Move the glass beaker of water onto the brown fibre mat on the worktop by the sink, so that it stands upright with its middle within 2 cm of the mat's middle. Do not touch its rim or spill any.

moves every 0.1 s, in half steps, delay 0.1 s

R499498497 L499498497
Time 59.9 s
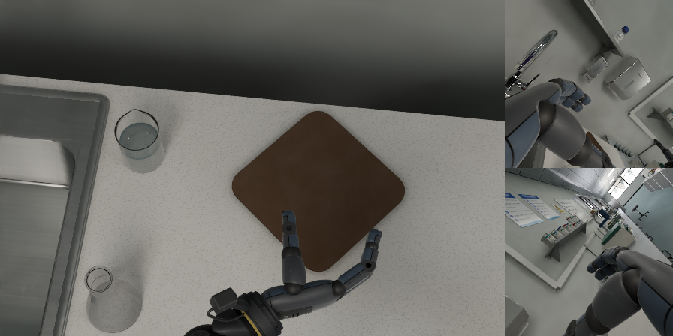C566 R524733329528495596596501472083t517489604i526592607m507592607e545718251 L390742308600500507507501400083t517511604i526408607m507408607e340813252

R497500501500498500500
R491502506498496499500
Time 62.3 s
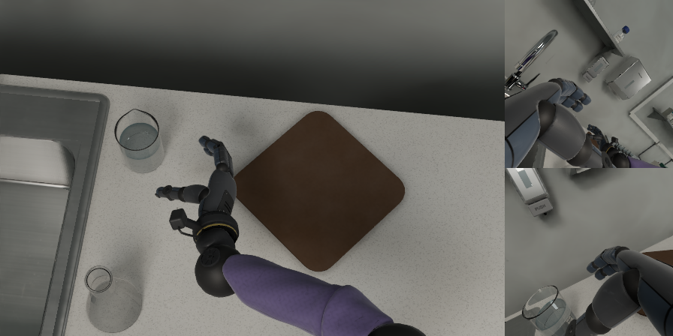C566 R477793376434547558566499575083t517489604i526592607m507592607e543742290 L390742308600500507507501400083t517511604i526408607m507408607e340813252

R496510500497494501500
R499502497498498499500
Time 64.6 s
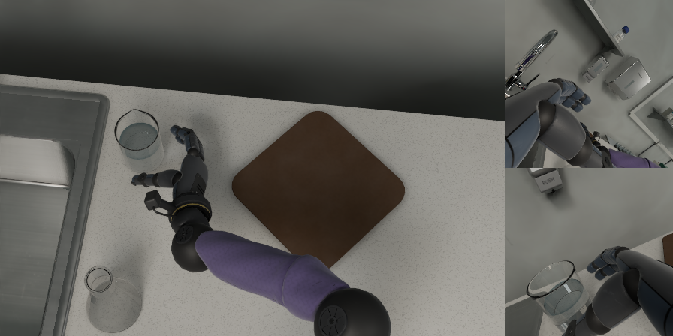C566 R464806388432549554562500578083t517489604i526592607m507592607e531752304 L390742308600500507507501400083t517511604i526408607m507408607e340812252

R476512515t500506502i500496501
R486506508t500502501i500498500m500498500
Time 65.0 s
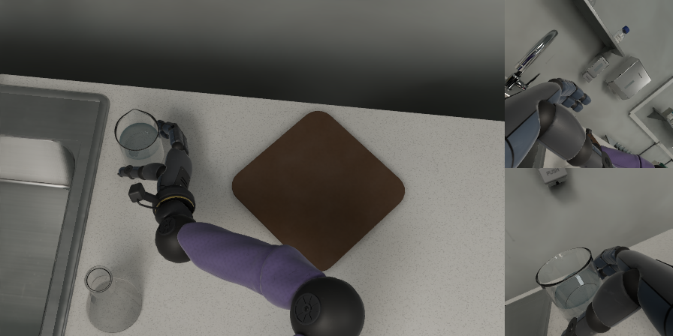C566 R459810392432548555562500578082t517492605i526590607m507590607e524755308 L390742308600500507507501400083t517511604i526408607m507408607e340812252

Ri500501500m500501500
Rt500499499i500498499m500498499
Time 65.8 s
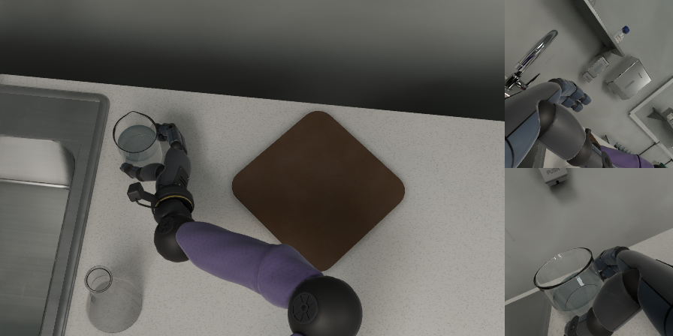C566 R458810392432548555562500578065t516501606i526582607m507582607e524755308 L390742308600500507507501400083t517511604i526408607m507408607e340813252

Rt502530497i500477497
Rt502530496i500476496m500487499
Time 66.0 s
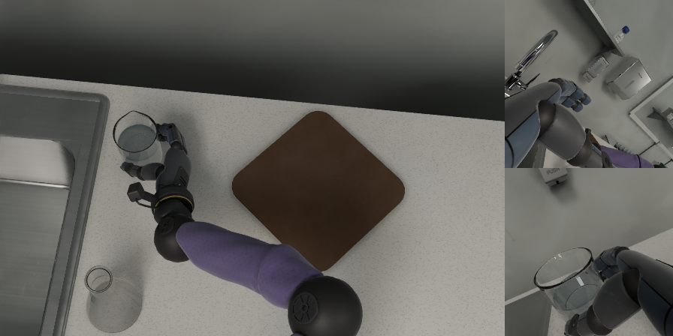C566 R458810392432548555562500578062t517503606i526580607m507580607e524755308 L390742308600500507507501400083t517511604i526408607m507408607e340813252

Rt502530496
hold
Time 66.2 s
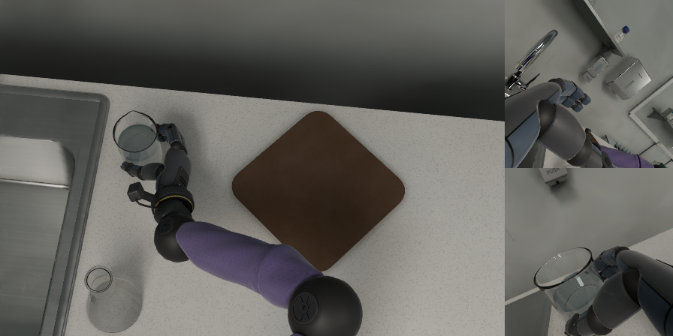C566 R458810392432548555562500578061t517503606i526580607m507580607e524755308 L390742308600500507507501400083t517511604i526408607m507408607e340813252

hold
hold
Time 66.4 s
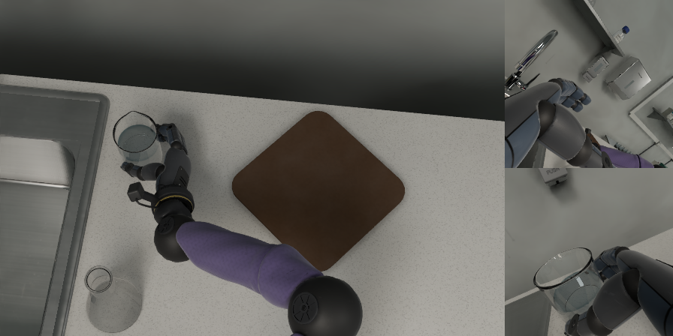C566 R458810392432548555562500578061t517503606i526579607m507579607e524755308 L390742308600500507507501400083t517511604i526408607m507408607e340813252

R499488497
R502478497
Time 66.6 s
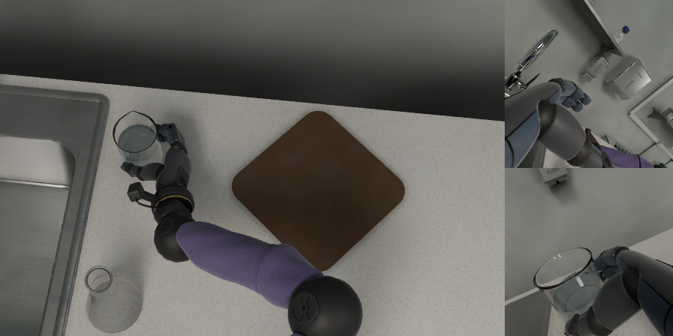C566 R458810392432549555562500578061t517503606i526579607m507579607e524755308 L390742308600500507507501400083t517511604i526408607m507408607e340812252

R510462495500498500500
R520452494500496500500e527488484
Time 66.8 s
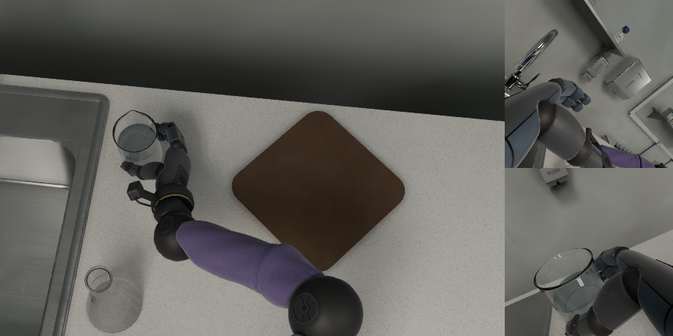C566 R458808392432549554562500578061t516503606i526579607m507579607e524754308 L390742308600500507507501400083t517511604i526408607m507408607e340813252

R537452490502494501500e546502480
R554462487502492501500e559502471
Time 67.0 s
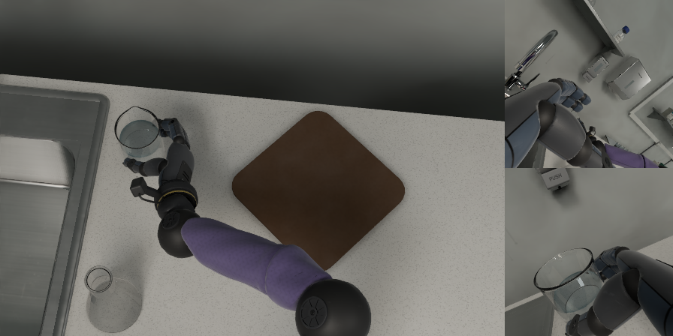C566 R460805392431549554562500579061t516503606i526579607m507579607e528752306 L390742308600500507507501400083t517511604i526408607m507408607e340813252

R570474483500490500500e566506464
R584486480500488500500
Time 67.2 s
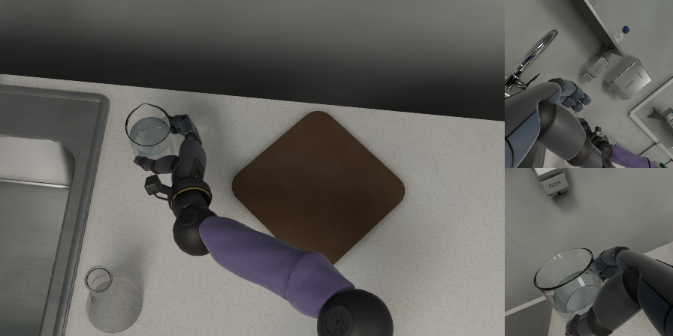C566 R466800391429548552559500581061t516503606i526579607m507579607e535753302 L390742308600500507507501400083t517511604i526408607m507408607e340812252

R588496480500488500500
R588492480502488501500e569530451
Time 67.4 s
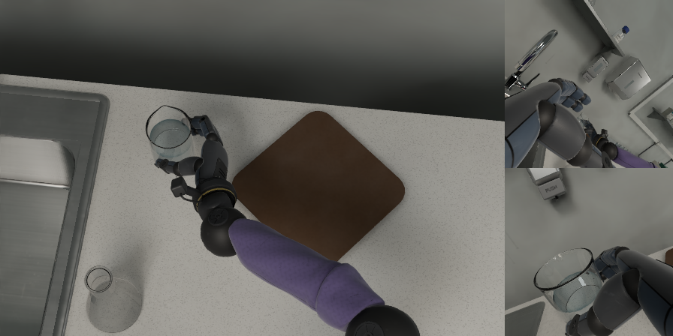C566 R475799389427549548555500583061t516503606i526579607m507579607e543754297 L390742308600500507507501400083t517511604i526408607m507408607e340813252

R589494479500486500500e563532450
R589494479501488498500e554526449
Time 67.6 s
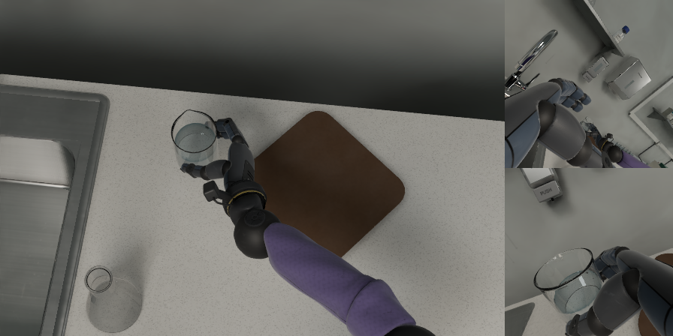C566 R485799387425548545551500586061t516503606i526579607m507579607e552757291 L390742308600500507507501400083t517511604i526408607m507408607e340812252

R584494480501488498500t504531496i500478497e538510455
R578494481500488500500e522486462
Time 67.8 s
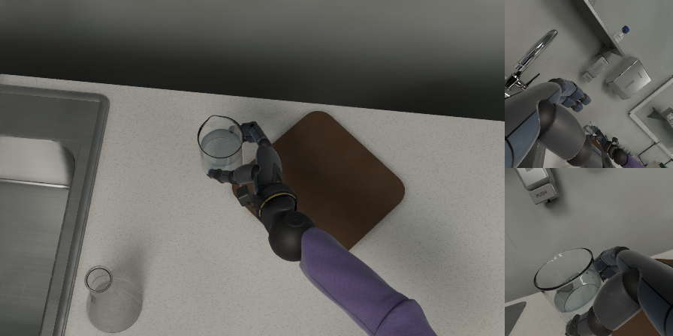C566 R493799385423549542548500588061t516503606i526579607m507579607e558761285 L390742308600500507507501400083t517511604i526408607m507408607e340813252

R577492483500490500500
R580490482502490501500
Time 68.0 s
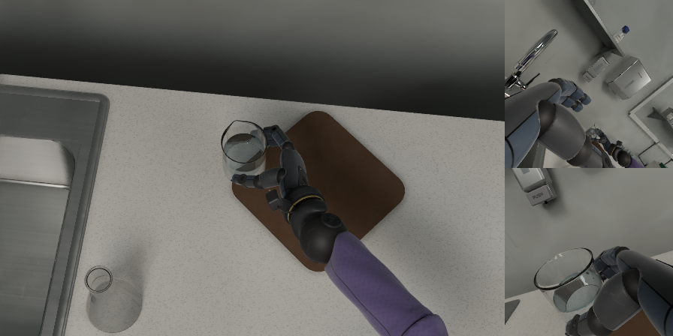C566 R502799383421549538544500590061t516503606i526579607m507579607e561760280 L390742308600500507507501400083t517511604i526408607m507408607e340813252

R581494481502490501500
R582500479500490500500e477452499
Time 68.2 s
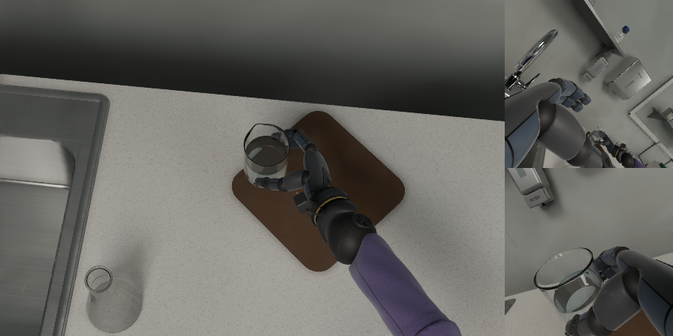C566 R512799381419548534539500592061t516503606i526579607m507579607e561754278 L390742308600500507507501400083t517511604i526408607m507408607e340813252

R574506481498492499500
R555516485500494500500
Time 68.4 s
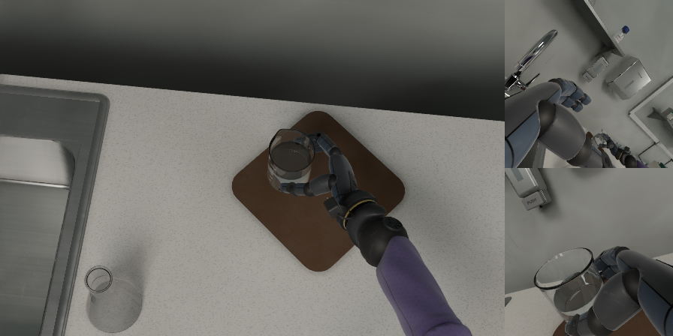C566 R522800379418548531535500594061t516503606i526579607m507579607e559748277 L390742308600500507507501400083t517511604i526408607m507408607e340813252

R535522489500496500500
R517520492
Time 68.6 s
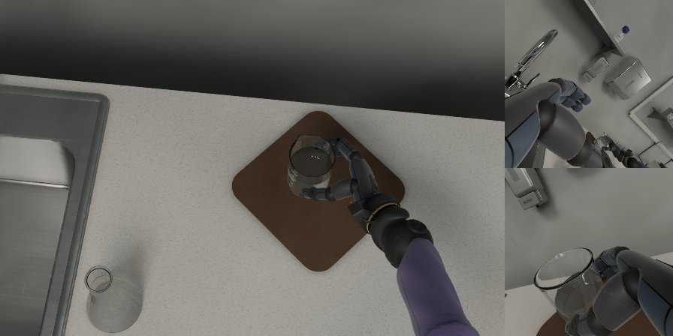C566 R528801378417548529533500594061t516503606i526579607m507579607e558748277 L390742308600500507507501400083t517511604i526408607m507408607e340813252

R503512495
hold
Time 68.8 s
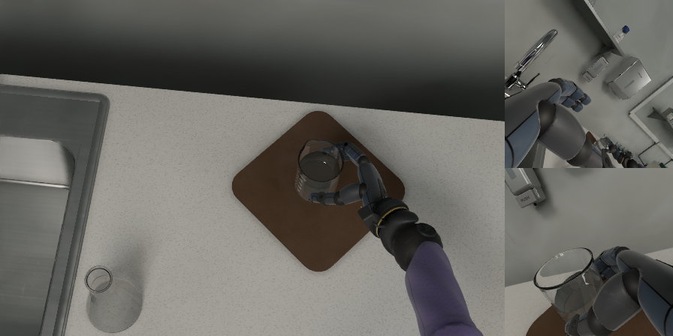C566 R531804377417548528532500595061t516503606i526579607m507579607e559749277 L390742308600500507507501400083t517511604i526408607m507408607e340813252

hold
hold
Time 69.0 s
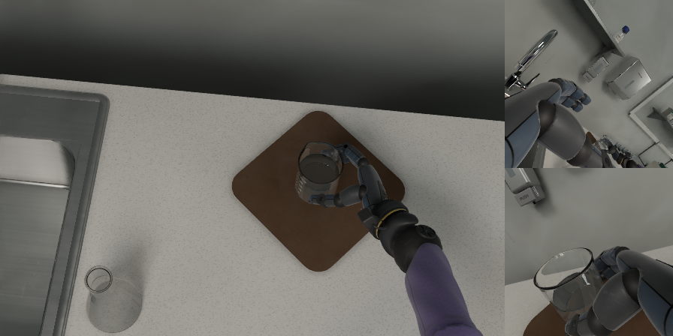C566 R531805377417549528532500595061t516503606i526579607m507579607e559750277 L390742308600500507507501400083t517511604i526408607m507408607e340813252

hold
Rt505531497
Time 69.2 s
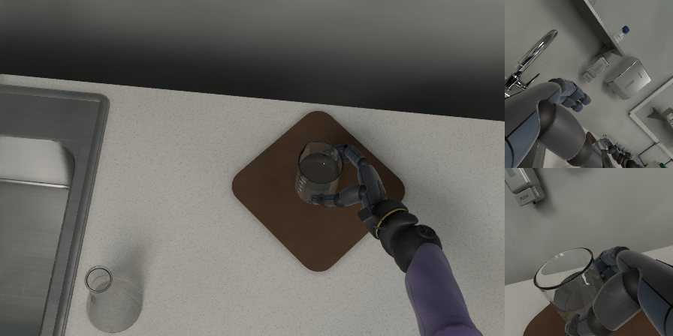C566 R531805377417549528533500595061t516503606i526579607m507579607e559750277 L390742308600500507507501400083t517511604i526408607m507408607e340813252

R498494496
hold
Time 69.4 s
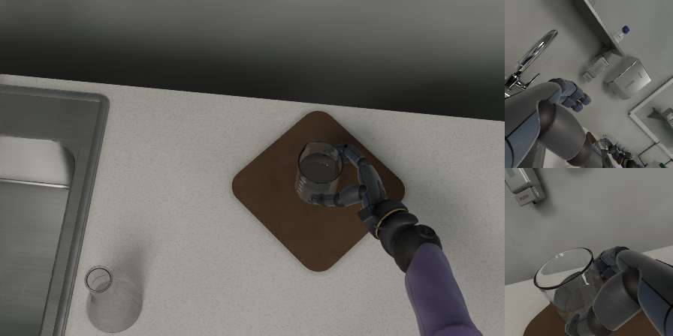C566 R531805377417549528533500595061t516503606i526579607m507579607e559750277 L390742308600500507507501400083t517511604i526408607m507408607e340813252

hold
hold
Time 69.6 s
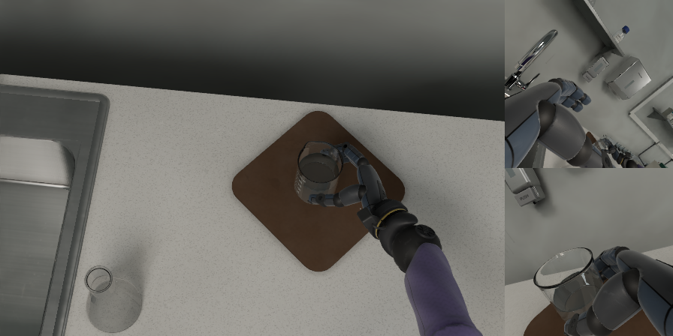C566 R531805377417549528533500595061t517503606i526579607m507579607e559750277 L390742308600500507507501400083t517511604i526408607m507408607e340813252

R498500496
R498504496
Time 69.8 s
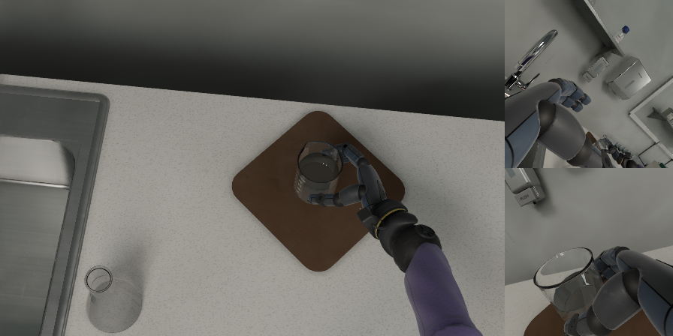C566 R531805377417549528533500595061t517503606i526579607m507579607e559750277 L390742308600500507507501400083t517511604i526408607m507408607e340813252

R499506494
R500506496
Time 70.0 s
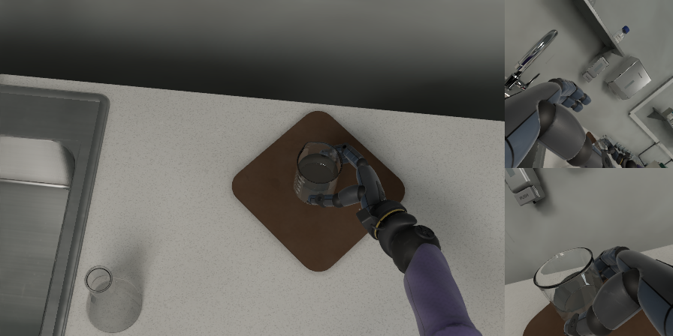C566 R530806377417548528533500595061t517503606i526579607m507579607e560751277 L390742308600500507507501400083t517511604i526408607m507408607e340813252

R500504496
R499502497
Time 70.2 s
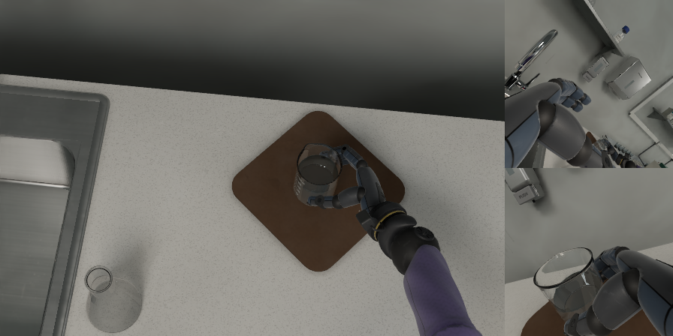C566 R530808377417549528533500595061t517503606i526579607m507579607e560752277 L390742308600500507507501400083t517511604i526408607m507408607e340813252

R498502496
R499502494
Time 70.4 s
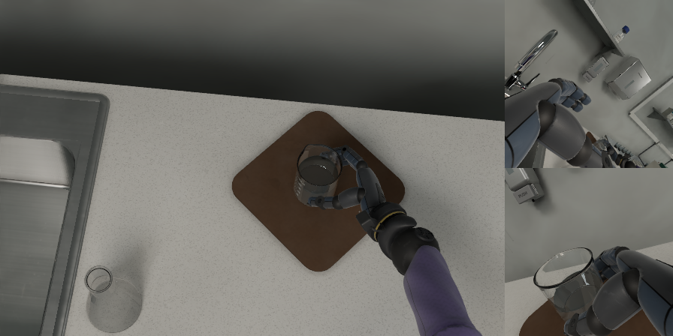C566 R531808377417549528533500595061t517503606i526579607m507579607e560753278 L390742308600500507507501400083t517511604i526408607m507408607e340813252

R499502494
R499502497t503531496
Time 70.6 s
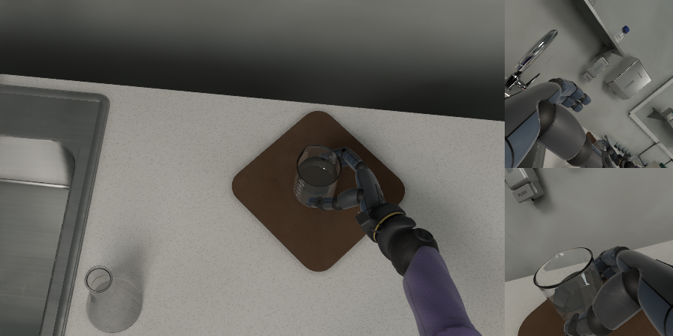C566 R530809377417549528533500595061t517503606i526579607m507579607e561753278 L390742308600500507507501400083t517511604i526408607m507408607e340813252

R499504497
R500494496
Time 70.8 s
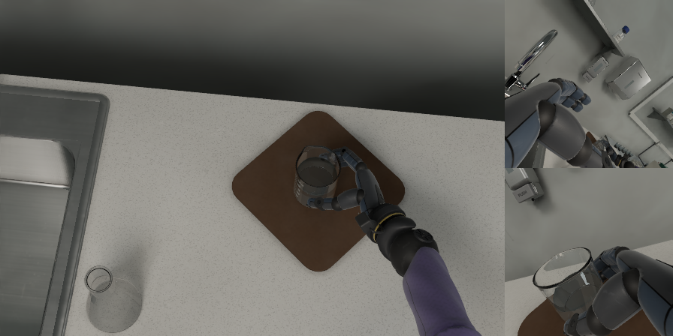C566 R530809377417548529533500595061t518503606i526579607m507579607e561754278 L390742308600500507507501400083t517511604i526408607m507408607e340813252

R500494496
R498496496
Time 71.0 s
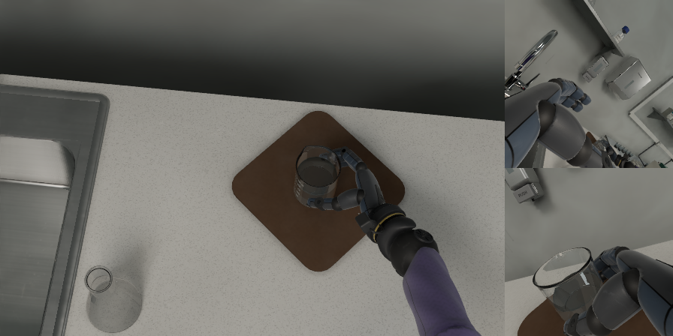C566 R530809377417548529533500595061t518503606i526579607m507579607e561754278 L390742308600500507507501400083t517511604i526408607m507408607e340813252

hold
hold
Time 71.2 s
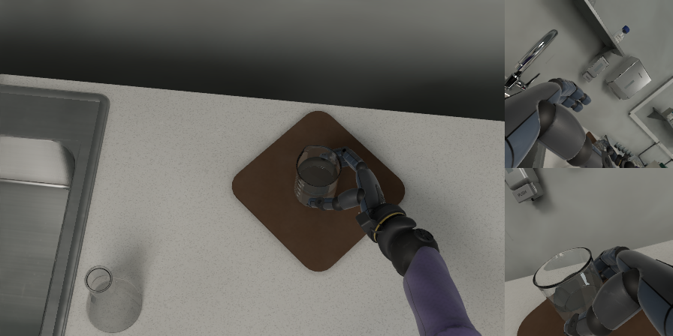C566 R531809377417549528533500595061t518503606i526579607m507579607e561753278 L390742308600500507507501400083t517511604i526408607m507408607e340813252

hold
Rt501522499i500484499m500492500
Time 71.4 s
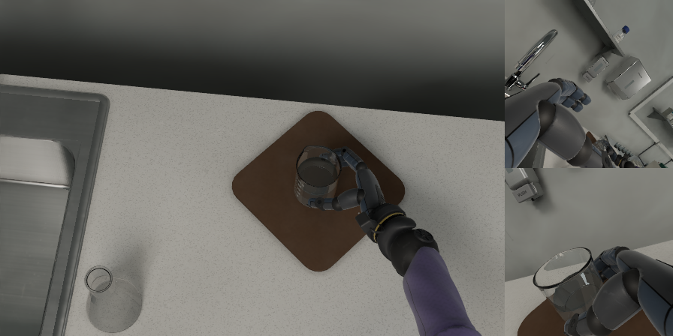C566 R531809377417549529533500595061t517503606i526579607m507579607e561753278 L390742308600500507507501400083t517511604i526408607m507408607e340813252

Rt500506500i500495500m500498500
R498496496500498500500t500499500i500501500m500501500
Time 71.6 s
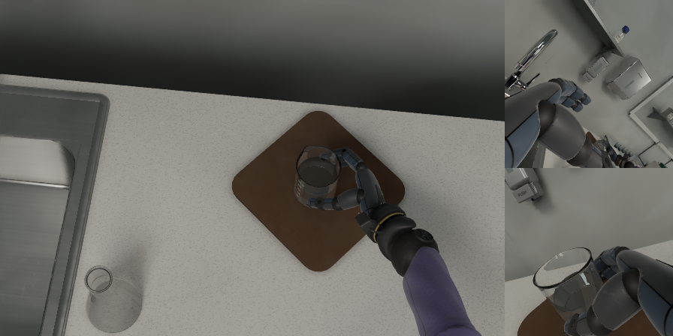C566 R531809377417549529533500595061t517503606i526579607m507579607e561753278 L390742308600500507507501400083t517511604i526408607m507408607e340813252

Rt500497500i500503500m500503500
Rt501495500i500505500m500505500
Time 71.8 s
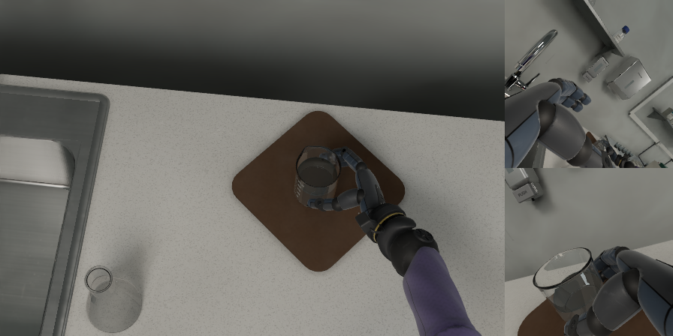C566 R530809377417549528532500595063t517501606i526580607m507580607e561753278 L390742308600500507507501400083t517511604i526408607m507408607e340813252

Rt500493500i500507500m500507500
Ri500505500m500505500
